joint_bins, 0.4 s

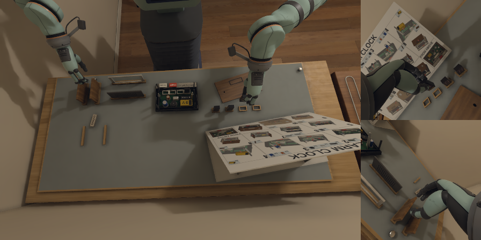R joints 119 113 -95 135 99 -68 67, 468 -318 136, 0 0 -100, 100 9 0, 32, tips 13 17 105, 18 61 106, 3 62 105. L joints 101 84 -75 113 93 -78 81, 588 255 122, 0 1 -100, -100 1 0, 8, tips 12 -29 105, 19 -48 106, 4 -50 105. Torso joints 126. Base. Camera 813 46 682, -27 -3 -96, 5 100 -5

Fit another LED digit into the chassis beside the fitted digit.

128 128 128 128 128 128 128 101 128 128 128 128 128 128 128 128 128 146 114 129 137 140 102 158 0 129 128 128 128 128 128 128 128 128 128 128 128 128
